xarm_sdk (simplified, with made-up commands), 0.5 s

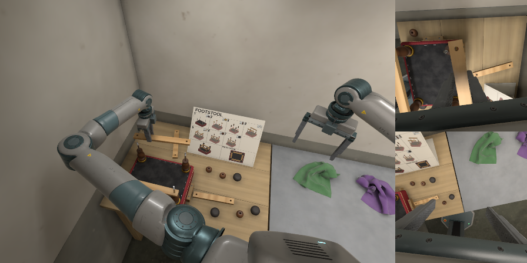R 603 31 516, 0 0 -100, 0 -100 0, 128. L 408 716 272, 0 0 -100, 89 45 0, 31. Base. Camera -55 121 1176, 54 35 -76, 57 -82 3
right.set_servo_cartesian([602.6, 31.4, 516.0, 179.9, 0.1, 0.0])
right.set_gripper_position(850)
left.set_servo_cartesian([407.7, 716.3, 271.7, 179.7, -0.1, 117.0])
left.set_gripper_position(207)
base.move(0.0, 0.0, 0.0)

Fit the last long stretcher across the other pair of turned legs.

left.set_servo_cartesian([403.0, 706.2, 272.3, 180.2, 0.2, 110.9])
left.set_gripper_position(4)
base.move(0.1, -0.1, 0.0)
